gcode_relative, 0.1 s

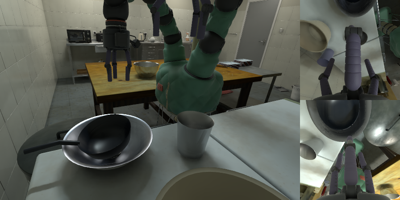R 524 293 229, 5 11 -99, 88 -48 -1, 54. L 425 504 366, 0 0 -100, 0 -100 0, 102. Camera 642 819 380, -38 -83 -40, -91 40 3

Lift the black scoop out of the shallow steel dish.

T1 G91 G1 X1.3 Y9.4 Z-16.7 A0.3 B-0.4 C1.7 S53.9
T2 G91 G1 X0.0 Y0.3 Z-0.1
